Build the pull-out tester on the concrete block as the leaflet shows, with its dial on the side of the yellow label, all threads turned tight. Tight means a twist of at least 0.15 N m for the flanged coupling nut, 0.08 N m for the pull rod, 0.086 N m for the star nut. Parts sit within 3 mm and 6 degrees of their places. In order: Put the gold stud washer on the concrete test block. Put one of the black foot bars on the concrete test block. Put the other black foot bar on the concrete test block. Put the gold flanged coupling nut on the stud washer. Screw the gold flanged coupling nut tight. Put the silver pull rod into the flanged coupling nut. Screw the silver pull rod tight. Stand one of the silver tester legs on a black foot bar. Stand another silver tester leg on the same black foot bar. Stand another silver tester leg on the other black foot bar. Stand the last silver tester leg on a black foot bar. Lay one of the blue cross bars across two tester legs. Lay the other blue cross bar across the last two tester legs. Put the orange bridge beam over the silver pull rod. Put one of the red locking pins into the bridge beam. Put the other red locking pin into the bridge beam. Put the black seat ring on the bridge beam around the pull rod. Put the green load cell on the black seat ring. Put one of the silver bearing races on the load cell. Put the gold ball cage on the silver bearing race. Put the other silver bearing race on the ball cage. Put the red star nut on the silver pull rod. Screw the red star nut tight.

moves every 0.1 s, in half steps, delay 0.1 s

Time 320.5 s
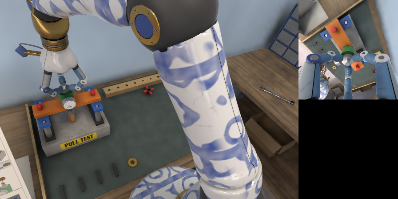C546 R450610358496600501551502586025t500478632i518509633m483510632e510522305

R501510498
R501508498
R500500500
Ri496497498m503497499
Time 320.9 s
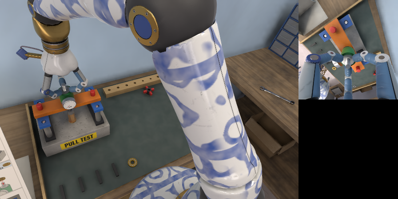C546 R450612358495600501551502586025t500479632i518509632m483510632e510523305

hold
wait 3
R501498498i496498498m502498498
Rt500501499i498499499m501499499
R500496500t500499500i501500500m500501500
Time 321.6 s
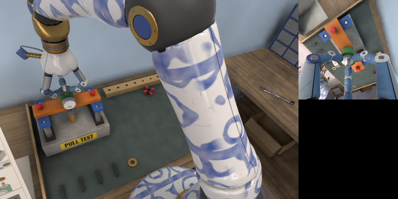C546 R450611358496600501551502586025t500478632i518509632m483510632e510523305

Rm499501500
Rt500498500i502501500m498501500
R500496500t500494500i505504500m494503500
R500494500t500495500i505504500m494503500
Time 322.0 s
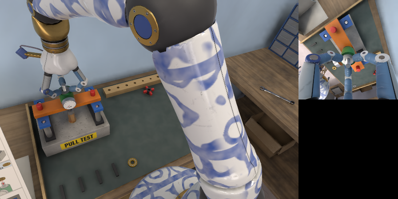C546 R450611358496600501551502586028t500477632i519510633m481510632e510522305

R500490500
R500478500
R500462500
R500448500499500497500
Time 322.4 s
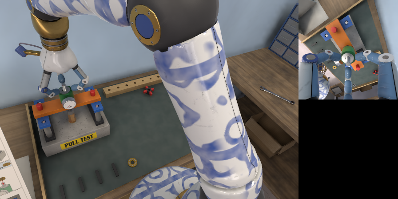C546 R450607358496600501551502586039t500472632i524513633m476513632e511522304

R500442500
R499448502498500495500
R499460502498500492500
R499480502
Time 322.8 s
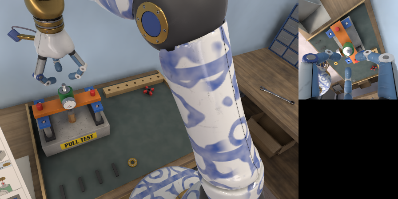C546 R450596358498600500551501586039t500472632i524513633m476513632e511522304

R500494500
hold
hold
B499500500
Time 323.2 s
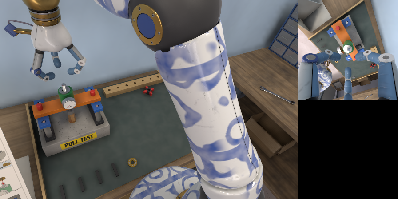C546 R450595358500600500551500586039t500472632i524513633m476513632e511522305

B492497500
B481494500
B475492500
B480494500
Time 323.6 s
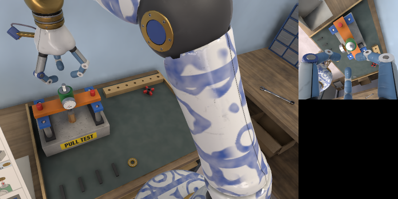C546 R454595354500600500551500586039t500472632i524513633m476513632e513522302

hold
hold
hold
hold
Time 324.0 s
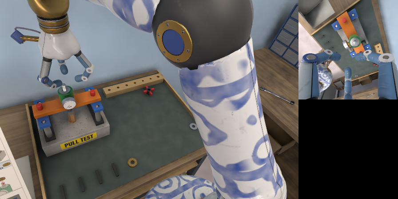C546 R457595351500600500551500586039t500472632i524513633m476513632e517522298

hold
hold
hold
hold
R509484496t500499500i501501500m499501500
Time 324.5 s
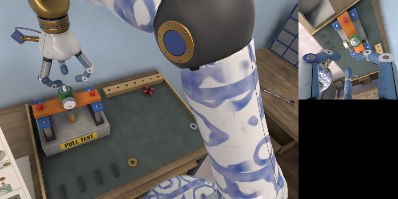C546 R457595351500600500551500586039t500472632i524513633m476513632e517522298

R522474489
R552484476i501501500
R577508465
R587528459
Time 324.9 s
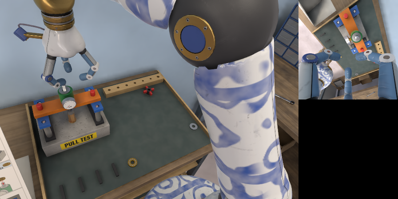C546 R464592348500600500551500586041t500471632i525514633m475514632e526516293

R586544461
R580556464
R574566466
R569574467
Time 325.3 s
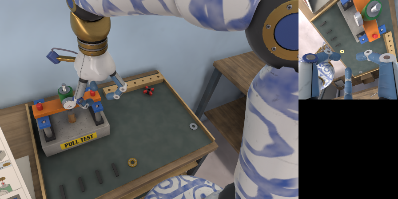C546 R480600341499600500551500586041t500471632i525514633m475514632e536512288

R564580472
R557584477
R549588477
R541594480
